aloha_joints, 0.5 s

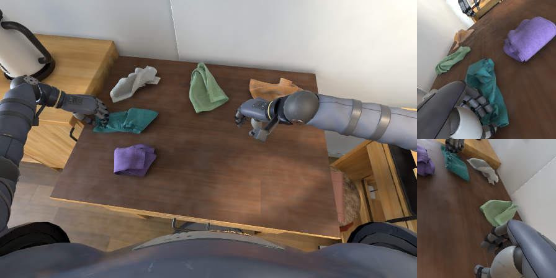R joints 58 53 -85 120 42 -49 35, 449 -121 902, 0 0 -100, 75 67 0, 30, tips 15 25 125, 21 69 126, 4 69 126, -12 70 122, -27 72 109. L joints 35 41 -20 47 86 -87 -102, 524 405 816, 1 -8 -100, -14 99 -8, 16, tips 15 -31 124, 21 -63 125, 4 -62 124, -13 -61 121, -28 -64 109. Torso joints 764. Base. Head 0 62. Camera 114 -1 1456, 47 0 -88, 0 -100 0
[0.614, 0.708, -0.350, 0.815, 1.510, -1.527, -1.772, 0.17, 0.015, -0.031, 0.124, 0.021, -0.063, 0.125, 0.004, -0.062, 0.124, -0.013, -0.061, 0.121, -0.028, -0.064, 0.109, 1.007, 0.931, -1.485, 2.096, 0.741, -0.863, 0.612, 0.31, 0.015, 0.025, 0.125, 0.021, 0.069, 0.126, 0.004, 0.069, 0.126, -0.012, 0.070, 0.122, -0.027, 0.072, 0.109, 0.764, 0.000, 0.000, 0.000, 0.000, 1.082]

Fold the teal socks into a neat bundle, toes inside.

[0.608, 0.696, -0.353, 0.825, 1.503, -1.516, -1.758, 0.03, 0.015, -0.039, 0.124, 0.021, -0.056, 0.126, 0.004, -0.055, 0.125, -0.013, -0.051, 0.121, -0.028, -0.055, 0.109, 1.009, 0.928, -1.485, 2.093, 0.743, -0.864, 0.611, 0.31, 0.015, 0.024, 0.124, 0.021, 0.069, 0.126, 0.004, 0.070, 0.126, -0.012, 0.070, 0.122, -0.027, 0.072, 0.109, 0.764, 0.000, 0.000, 0.000, 0.000, 1.082]
